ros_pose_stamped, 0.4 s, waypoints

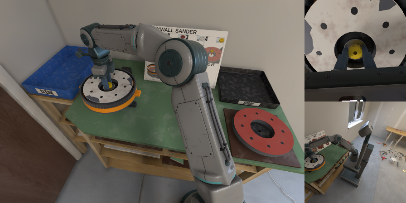R 481 435 136, 0 0 -100, 100 3 0, 30. Base. Head 8 48. Camera 2 162 592, 66 9 -75, 14 -99 0
pose: {position: {x: 0.4811, y: 0.4354, z: 0.1362}, orientation: {x: -0.696, y: -0.718, z: -0.002, w: 0.001}}
gripper: {position: 0.0298}
base: {forward: 0.0000, left: 0.0000, turn_left: 0.000}
head: {pan: 0.140, tilt: 0.844}

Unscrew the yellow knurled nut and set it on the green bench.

pose: {position: {x: 0.4810, y: 0.4345, z: 0.1361}, orientation: {x: -0.264, y: -0.965, z: -0.001, w: 0.002}}
gripper: {position: 0.0197}
base: {forward: 0.0002, left: 0.0000, turn_left: 0.000}
